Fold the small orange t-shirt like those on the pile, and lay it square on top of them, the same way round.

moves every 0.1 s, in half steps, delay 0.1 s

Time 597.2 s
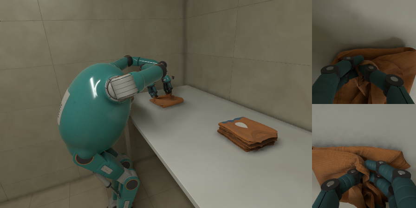C520 R496610592532595492452523584000t500495646i512509645m488508648e505549527 L527610612523594475548467419000t500498643i512492648m488487644e441544642

R496506506 L498504505499500498500
L499502503
hold
hold
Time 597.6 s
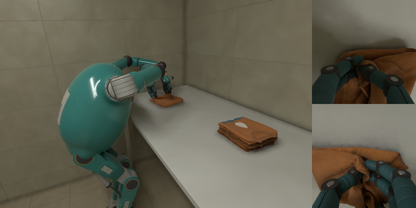C520 R495610593531595491452524584000t500495646i512509645m488508648e503549528 L526610613524594475548466419000t500497643i512491648m488487644e440544642

hold
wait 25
R499500503503500501500t500522486i500485493m500481490 L499500503501500502500t500484489i500521488m500510496
R497498503503500503500t500505494i500498498m500496495 L497500503504500505500t500501498i500506495m500501500
R498498505503500503500t500483500i500514501m500515499 L497500503507500506500t500524502i500486498m500489502e509488496
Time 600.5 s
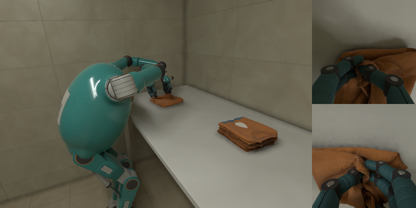C520 R495610593531595493451522584000t500495646i512509645m488508647e503549528 L526610614523594475549467419000t500497643i512491648m488486644e440544642

R498500505506500504500t500476500i500521501m500523499 L498500505509500505500t500530503i500482499m500483503
R498500505506500504500t500471501i500523502m500524501 L498498505508500503500t500531503i500477499m500483502
R498498505506500504500t500484501i500513501m500514501 L497498503506500504500t500519501i500485500m500491501
R498498505506498504500t500494500i500505500m500505500 L497498503506500504500t500508500i500493500
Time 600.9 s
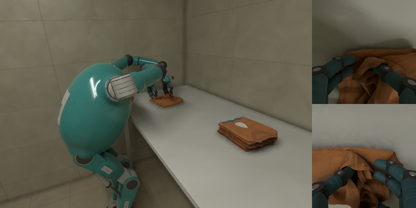C520 R494610594528596496451518585041t500471645i512529647m488528646e505550527 L525610615519596481550473417038t500527645i512473646m488471647e442542641

R498500505 L496500506507500506500t500502500
R498500505503500503500 L496500506507500506500
R498500505506500504500 L498500505506500504500
R498500505506500504500 L497500503506500504500
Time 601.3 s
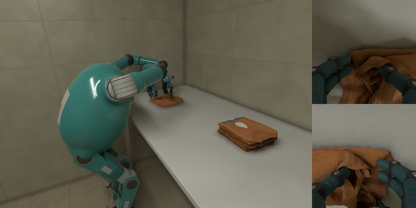C520 R494610596526597500450514585045t500468645i512531646m488531646e506550527 L525610616516598485551479416045t500532646i512469646m488470647e443542641

R498500505506500504500 L497498503506500504500
R497498503504500505500 L497498503506500504500
R497498503504498505500 L497500503507500506500
R498500505505498502500 L498500505507500506500
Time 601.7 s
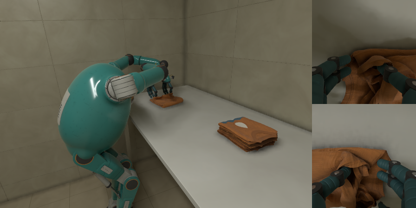C520 R493610597522597503449509586045t500468645i512531646m488531646e508550525 L524610617512599490551485415045t500532646i512469646m488470647e444541640

R500500504505500502500 L498500505506500504500
R499500503
L498500501503500501500
hold
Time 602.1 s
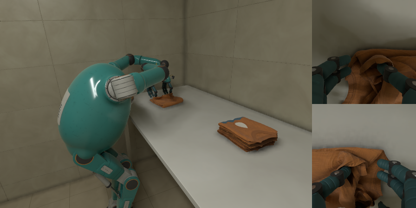C520 R493610597521598506449505586045t500468645i512531646m488531646e509551525 L523610618510599493551489415045t500532646i512469646m488470647e446541640

hold
hold
R498500505501500502500 L499500503
R495500509503500503500 L497500508503500501500
R494500511 L494500511
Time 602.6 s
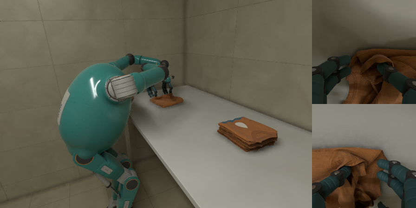C520 R492610598520598507449505586045t500468645i512531646m488531646e509551525 L523610618510599494551490415045t500532646i512469646m488470647e446540640

R494500511505498502500 L492498512503500503500
R492498512505498502500 L492498512505500502500
R494498511505500502500 L494498513505498502500
R492498514505500502500 L492498514506498504500
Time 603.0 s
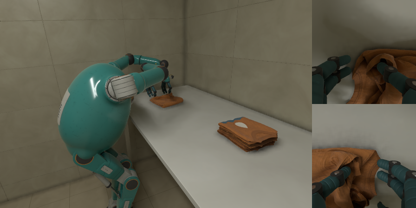C520 R491610601518598510448501585045t500468645i512531646m488531646e508551525 L522610621508600497552493415045t500532646i512469646m488470647e445540640

R492498514504498505500 L492496512
R492494512503498503500 L492492512503500503500
R492490512503500503500 L492488512505500502500
R494484511505500502500 L493484509
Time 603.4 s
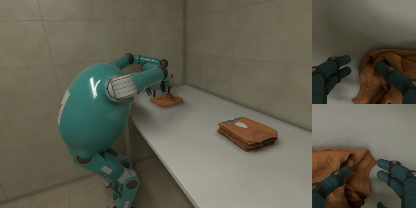C520 R489609604516598513447497585045t500468645i512531646m488531646e507552526 L520608624505600501552498415045t500532646i512469646m488470647e444539640

R497480508 L496482506503500501500
R499480503 L499482503
R500482500e499484498 L500482500
R500482500e502484495 L500482500
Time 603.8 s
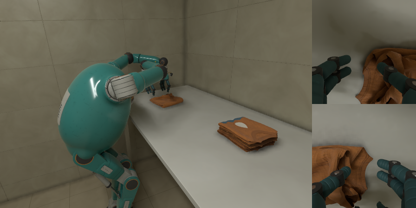C520 R488605605515598515447495585045t500468645i512531646m488531646e506550526 L519605625505600502552499415045t500532646i512469646m488470647e443538640

R500482500e501488497 L500482500
R499482498e501492497 L500482500
R500480500e500488496 L502478499
R502482499 L502482499
